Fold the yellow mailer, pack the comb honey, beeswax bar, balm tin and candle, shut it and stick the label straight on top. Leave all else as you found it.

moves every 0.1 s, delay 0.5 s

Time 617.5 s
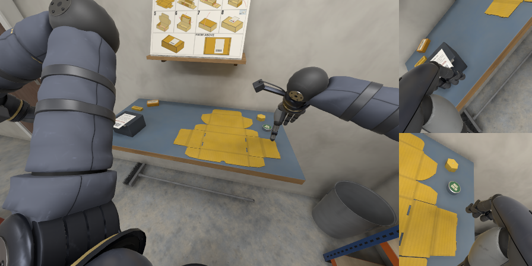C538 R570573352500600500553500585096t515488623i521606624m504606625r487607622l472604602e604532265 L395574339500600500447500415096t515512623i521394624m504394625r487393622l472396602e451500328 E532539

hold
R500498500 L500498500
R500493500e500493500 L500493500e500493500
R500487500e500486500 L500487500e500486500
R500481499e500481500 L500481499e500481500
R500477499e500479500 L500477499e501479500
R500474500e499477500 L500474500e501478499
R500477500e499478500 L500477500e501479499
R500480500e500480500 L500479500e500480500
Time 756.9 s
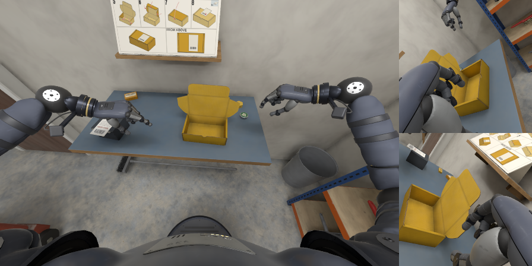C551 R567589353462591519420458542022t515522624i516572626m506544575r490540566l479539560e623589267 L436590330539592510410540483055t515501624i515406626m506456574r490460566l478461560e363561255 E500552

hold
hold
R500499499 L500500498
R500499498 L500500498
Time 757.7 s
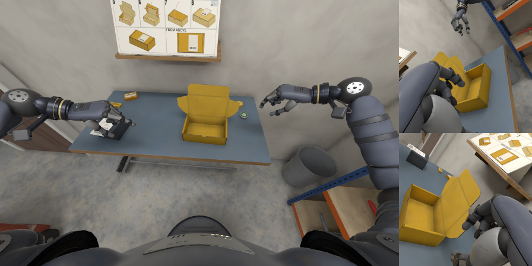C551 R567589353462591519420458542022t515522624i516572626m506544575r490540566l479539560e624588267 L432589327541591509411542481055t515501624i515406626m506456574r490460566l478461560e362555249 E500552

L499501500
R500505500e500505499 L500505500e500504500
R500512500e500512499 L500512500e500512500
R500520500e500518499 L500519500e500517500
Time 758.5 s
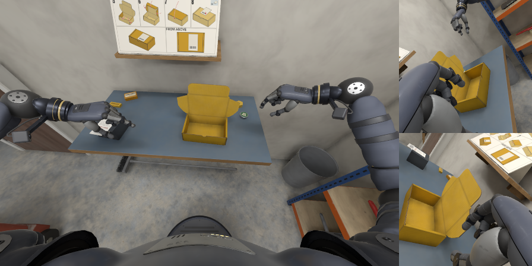C551 R567589353462591520420458542022t515522624i516572626m506544575r490540566l479539560e624589267 L432589327541591509411542481055t515501624i515406626m506456574r490460566l478461560e362555248 E500552

R500520500e500520500 L500519500e500521500
R500517500e501518500 L500517500e500520500
R500510500e501515501 L500511500e500516500
L500503500
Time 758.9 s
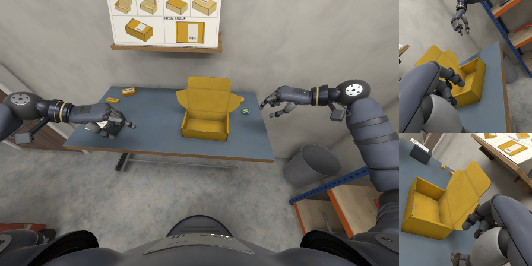C551 R567590353462591520420458542022t515522624i516572626m506544575r490540566l479539560e624588266 L432590327541591509411542481055t515501624i515406626m506456574r490460566l478461560e362553248 E500552

hold
hold
hold
hold
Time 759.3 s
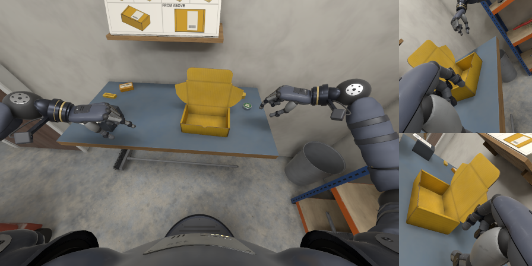C551 R567589353462591519420458542022t515522624i516572626m506544575r490540566l479539560e624588267 L432589327541591509411542481055t515501624i515406626m506456574r490460566l478461560e362554248 E500552

B503500496
B514500484
B530499467
R502503504 L502502505 B543498452
R503504505 B550498445
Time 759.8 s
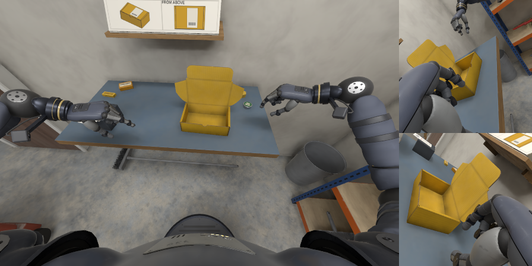C551 R567588353462591519420458542022t515522624i516572626m506544575r490540566l479539560e624588267 L432589327541591509411542481055t515501624i515406626m506456574r490460566l478461560e362554248 E500552

R502502502500501500500 B550498445
B544498451
B532499464
B516500483
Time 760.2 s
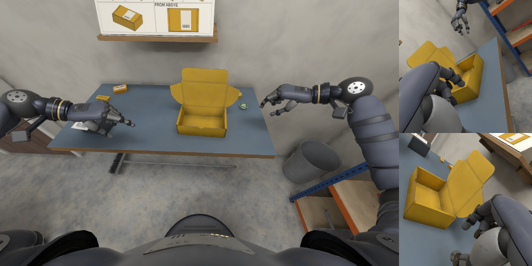C551 R567588353463591520420458542022t515522624i516572626m506544575r490540566l479539560e624588268 L432589327541591510411542481055t515501624i515406626m506456574r490460566l478461560e362554249 E500552

R498499497500499500500 L498498496
hold
L499499497
hold
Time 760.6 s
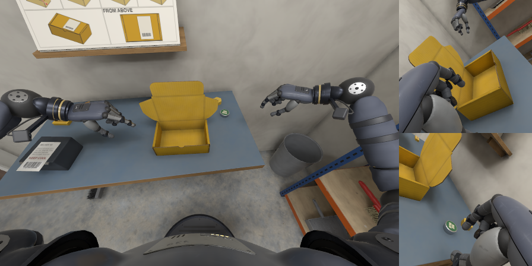C552 R567589352463591520420458543022t515522624i516572626m506544575r490540566l479539560e624588265 L432589327541591509411542481055t515501624i515406626m506456574r490460566l478461560e361554247 E500552

hold
R500500501
hold
hold
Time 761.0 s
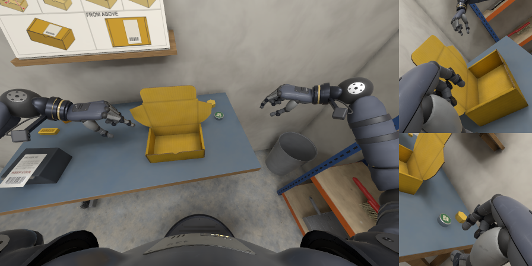C551 R567588353463591520420458542022t515522624i516572626m506544575r490540566l479539560e624588267 L432588327541591509411542481055t515501624i515406626m506456574r490460566l478461560e362554249 E500552

hold
L481501509499492502500t500502500i500497500
L462503517497485503500
L455503519497483504500
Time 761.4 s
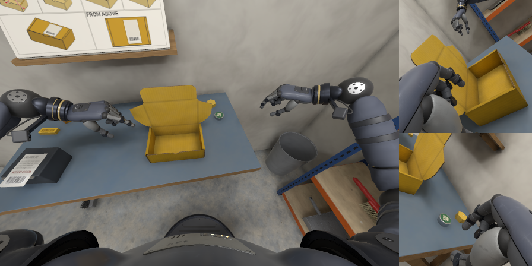C551 R567588353463591520420458542022t515522624i516572626m506544575r490540566l479539560e624588267 L432589327541591509411542481055t515501624i515406626m506456574r490460566l478461560e362554248 E500552

L455504519497482504500
L456505520497482504500
L457506520497482504500
L458506519497483504500
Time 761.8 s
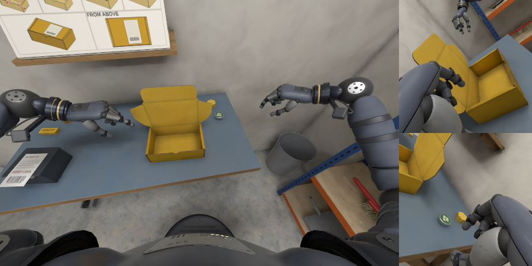C551 R567588353462591520420458542022t515522624i516572626m506544575r490540566l479539560e624588267 L424589331538592512413539470058t515503624i515404626m506456574r490460566l478461560e361552246 E500552

L459506519497483504500
L460508519497482505500
L461508518497482505500
L463508518497482504500
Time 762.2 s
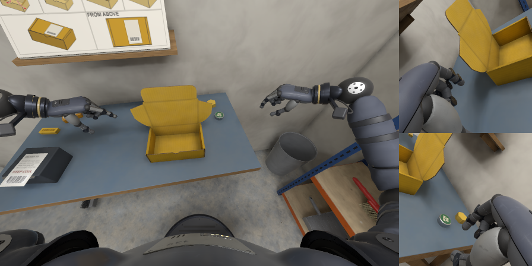C551 R567588353463591520420458542022t515522624i516572626m506544575r490540566l479539560e624588267 L406591339530594516421533449058t515503624i515403626m506456574r490460566l478461560e361549244 E500552

L464508519497483504500
L465509519498483505500
L466509518498482505500
L468509517497482505500
